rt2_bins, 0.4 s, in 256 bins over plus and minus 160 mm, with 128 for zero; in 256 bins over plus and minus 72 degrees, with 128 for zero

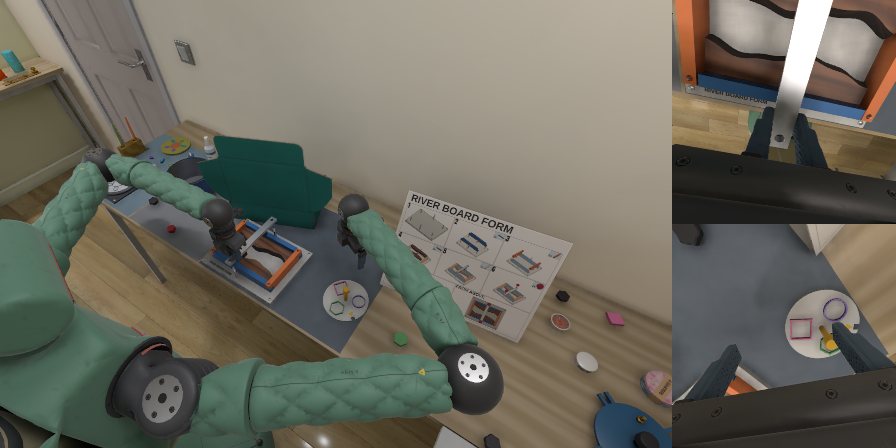R 649 -397 153, 1 0 -100, -64 -76 0, 105. L 519 -24 121, 0 0 -100, -21 -98 0, 24. Base. Camera 22 -593 1039, 61 25 -75, 36 -93 -1

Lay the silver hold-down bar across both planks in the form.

0 128 128 128 128 128 128 11 128 128 107 128 128 128 255 128 128 128
